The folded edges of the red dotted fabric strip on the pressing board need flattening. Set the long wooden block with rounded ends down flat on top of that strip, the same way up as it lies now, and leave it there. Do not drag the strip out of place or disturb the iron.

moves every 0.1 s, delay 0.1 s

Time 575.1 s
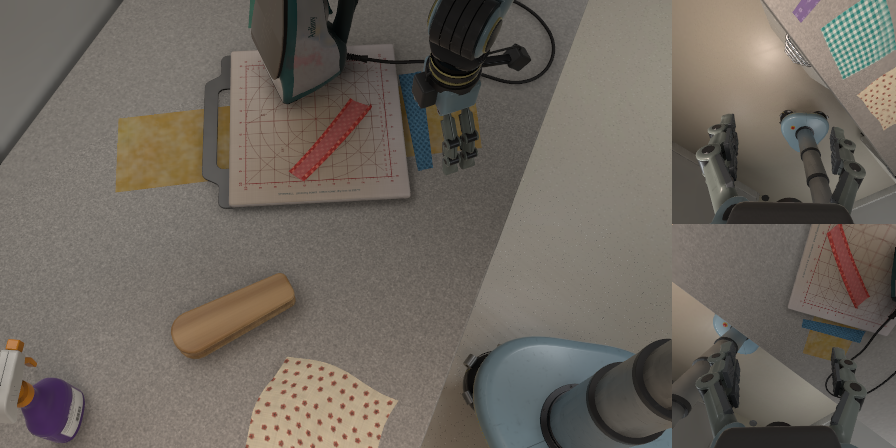C565 R535707383500600501464499593104e583633443 L523708201501600500464500593104e594672227

hold
R496500498500500501500
R489501494499499503500
R485503490498499504500
R483503488499499504500
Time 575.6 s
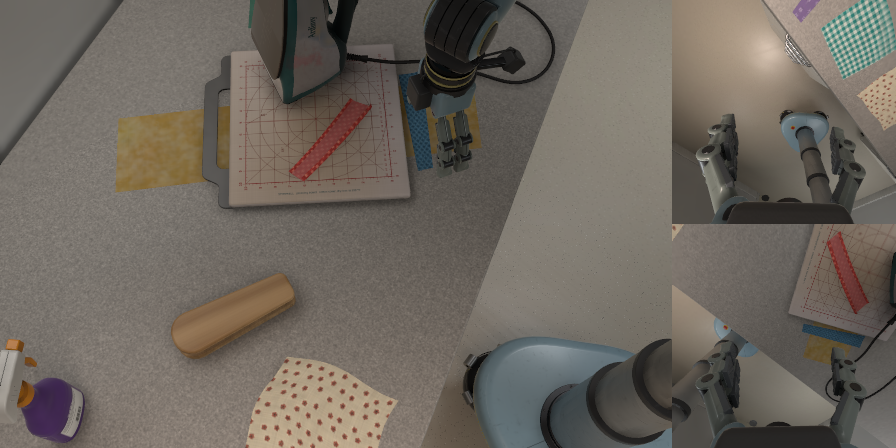C565 R532707381497600500464499593104e586647442 L523708201501600500464500593104e594672227

R474505482498499506500
R463507474496498510500
R457509469495497512500
R455509468495497513500
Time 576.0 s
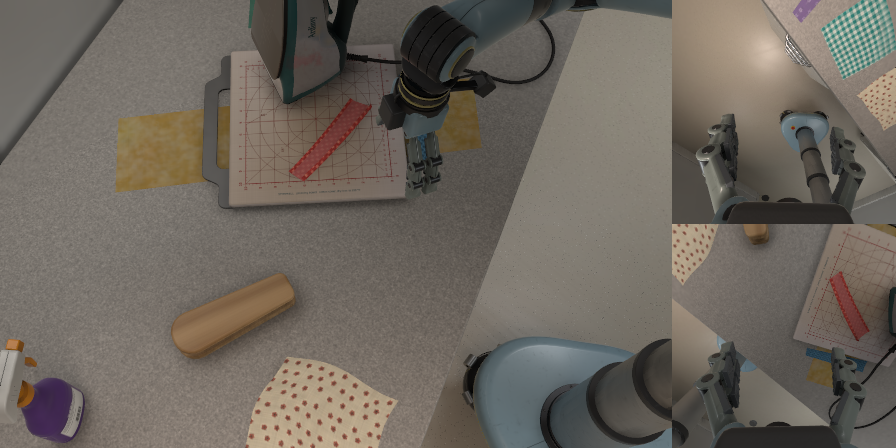C565 R519710372487599494461500592104e585675427 L523708201501600500464500593104e594672227

R455509469495497514500
R455509470494497515500 L501499500
R456510470494497514500
R456511470494497513500
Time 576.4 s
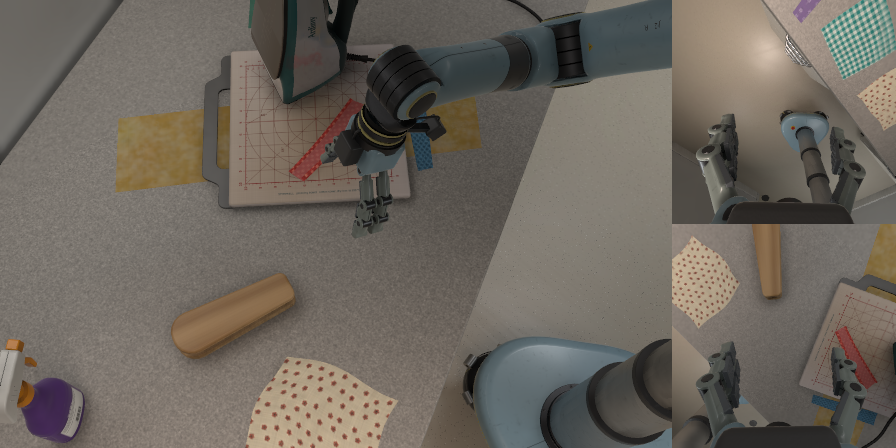C565 R499715359470594485457500590104e581691406 L523707200501600500464500593104e594672227

R456512470494498512500
R456513471495499510500
R457515472497499507500
R459517472
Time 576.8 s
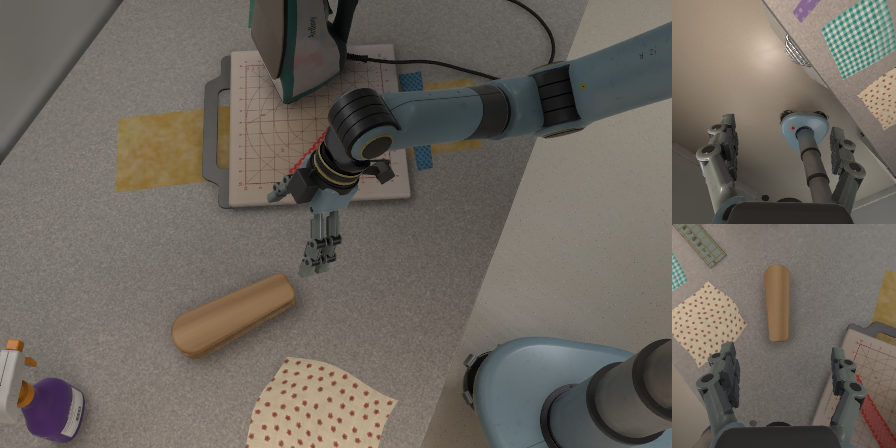C565 R480721346458588477454501589104e576696388 L523708200501600500464500593104e594672227

R460520472
R461522473
R464527476
R468532480
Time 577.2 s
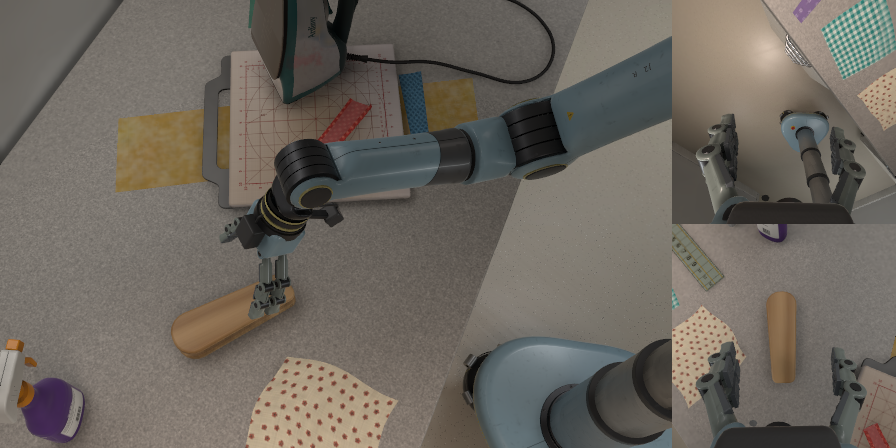C565 R463730334457587476453501588104e566693370 L523708200501600500464500593104e594672227

R478531486
R489527492
R497517497
hold
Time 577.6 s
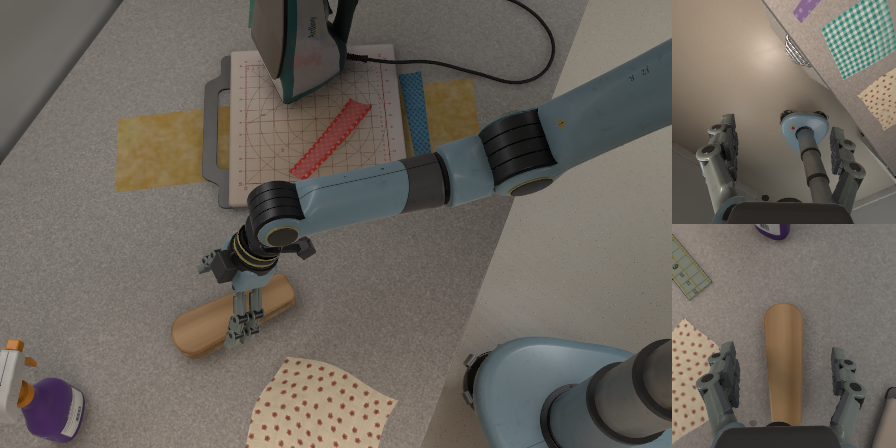C565 R455743329457587476453501588104e558685360 L523708200501600500464500593104e594672227

R500500501
hold
R500501501
R501509501
